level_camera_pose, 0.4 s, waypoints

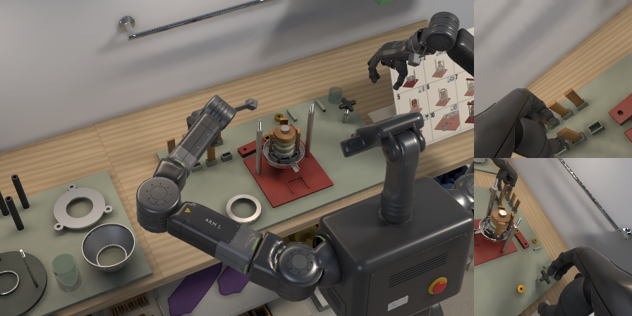R 381 1150 1311, 0 100 0, -82 0 58, 43, tips 15 18 124, 23 76 125, 6 76 125, -9 40 66, -21 39 59. L -85 1316 1263, 0 100 0, 42 0 -91, 8, tips 15 -30 125, 15 -64 126, 7 -43 74, -10 -40 66, -22 -39 60. Base. Camera 1434, -1 74 67, 100 1 0
R595788578500600500418500558043t500500500i500500500m500500500r500500500l500500500 L479829566500600500542500409008t500500500i500500500m500500500r500500500l500500500 B500500500

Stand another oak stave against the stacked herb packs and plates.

Rl499500500 L479833566500600500542500409000t500491500i501508500
